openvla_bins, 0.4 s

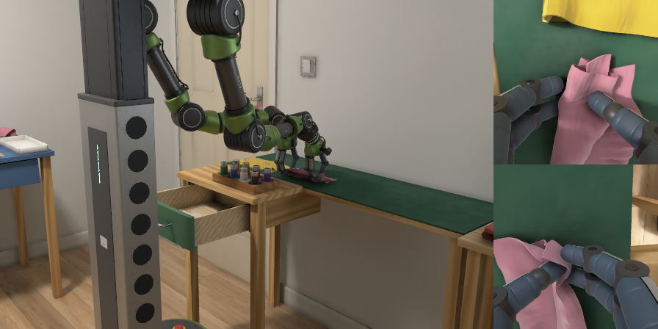R 262 46 2008, 9 95 30, -78 25 -57, 0, tips 0 -16 142, 12 -4 142, -12 -3 144. L 165 21 2152, 4 96 26, 75 -20 63, 23, tips 0 20 145, 12 -20 146, -12 -20 146. Base. Camera 1337, 0 -97 -24

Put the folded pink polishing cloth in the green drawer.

128 128 128 128 128 128 0 128 128 128 128 128 128 128 128 128 128 125 127 128 128 128 21 128 126 128 128 130 128 128 130 127 128 128 128
